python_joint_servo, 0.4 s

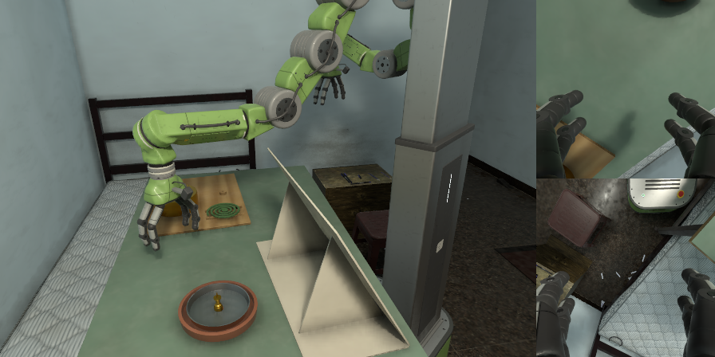R joints 9 -29 79 64 118 150 19, 440 -252 234, 0 0 -100, 0 100 0, 126, tips 18 -74 147, 18 74 147, -18 74 147, -18 -74 147. L joints 74 28 3 63 141 115 -16, 219 684 85, -2 1 -100, -10 99 1, 99, tips 18 58 147, 18 -58 147, -18 -57 147, -18 58 147. Torso joints 799. Base. Camera -524 1078 554, 66 -65 -39, -71 -70 -3
right.servo_j([0.154, -0.511, 1.376, 1.119, 2.056, 2.625, 0.331])
right.gripper.move(0.126)
right.move_thumb(0.018, -0.074, 0.147)
right.move_index(0.018, 0.074, 0.147)
right.move_middle(-0.018, 0.074, 0.147)
right.move_ring(-0.018, -0.074, 0.147)
left.servo_j([1.285, 0.493, 0.045, 1.106, 2.454, 2.013, -0.279])
left.gripper.move(0.099)
left.move_thumb(0.018, 0.058, 0.147)
left.move_index(0.018, -0.058, 0.147)
left.move_middle(-0.018, -0.057, 0.147)
left.move_ring(-0.018, 0.058, 0.147)
torso.move(0.799)
base.move(0.000, 0.000, 0.000)

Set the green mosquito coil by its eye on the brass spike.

right.servo_j([0.154, -0.513, 1.377, 1.120, 2.057, 2.626, 0.331])
left.servo_j([1.114, 0.290, 0.113, 1.337, 2.385, 2.162, 0.030])
left.move_index(0.018, -0.058, 0.146)
left.move_middle(-0.018, -0.058, 0.147)
